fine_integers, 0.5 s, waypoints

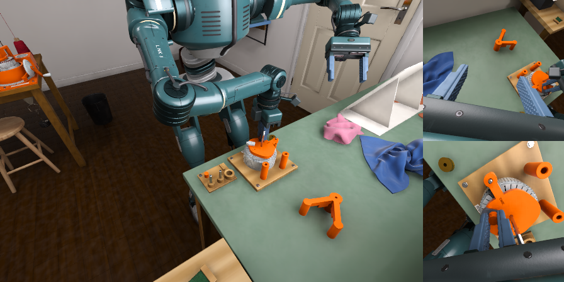R 324 9 103, 0 0 -100, 95 -30 0, 13. L 416 235 286, 58 -51 -64, -65 -76 1, 79. Base. Camera 716 -427 570, -65 39 -65, 53 85 -3
32435,946,10339,25367,18527,-93,1325,41584,23518,28639,24383,-9046,11356,7899,0,0,0

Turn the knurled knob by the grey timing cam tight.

32594,1025,10395,31411,1737,25,827,41598,23522,28630,24383,-9051,11366,7899,-4,-5,0
